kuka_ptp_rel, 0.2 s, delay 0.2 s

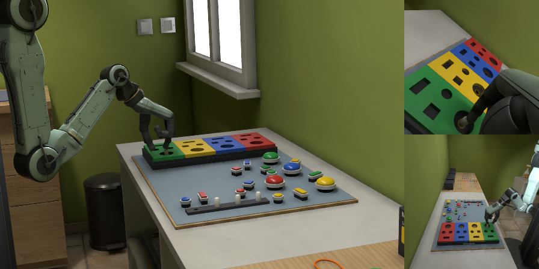R joints -49 -6 137 -15 -96 19, 370 280 83, 1 0 -100, 91 41 1, 12, tips 19 34 148, 21 78 150, 8 52 90, -13 48 79. Torso joints 611. Base. Camera 678 -1611 572, -9 97 -24, 100 8 -5

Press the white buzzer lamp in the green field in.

PTP_REL {A1 0.21, A2 -0.59, A3 -1.13, A4 0.14, A5 1.65, A6 0.25}
GRIP(12.8)
SET_index({index_x -0.4, index_y 1.2, index_z 0.0})
